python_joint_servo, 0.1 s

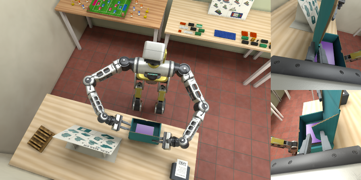R joints 85 55 -93 91 -36 52 -77, 492 -123 952, 6 87 -50, 100 -5 3, 26. L joints 73 34 -72 64 -44 68 -80, 555 71 954, -4 -90 -42, -100 6 -3, 8. Torso joints 356. Base. Camera 767 -1 2188, -42 -9 -90, -15 99 -2
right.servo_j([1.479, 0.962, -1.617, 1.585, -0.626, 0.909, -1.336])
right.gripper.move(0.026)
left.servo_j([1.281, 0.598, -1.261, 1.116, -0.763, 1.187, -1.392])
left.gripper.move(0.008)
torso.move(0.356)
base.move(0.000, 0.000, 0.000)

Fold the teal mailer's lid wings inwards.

right.servo_j([1.470, 0.969, -1.617, 1.643, -0.662, 0.841, -1.346])
left.servo_j([1.256, 0.637, -1.248, 1.199, -0.779, 1.121, -1.416])
left.gripper.move(0.000)
